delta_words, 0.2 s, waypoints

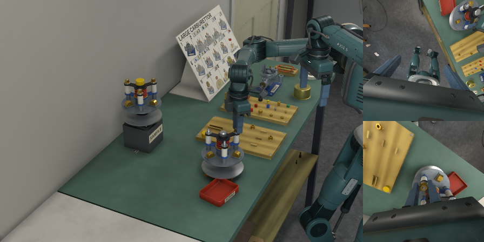R 173 1031 1648, 0 100 0, 26 0 -96, 23. L 377 806 1477, 0 100 0, -30 0 96, 110. Base. Camera 1198, -1 52 85, 100 2 0

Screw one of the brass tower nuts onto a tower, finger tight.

R left 3 away 3 ccw 52 B499500500
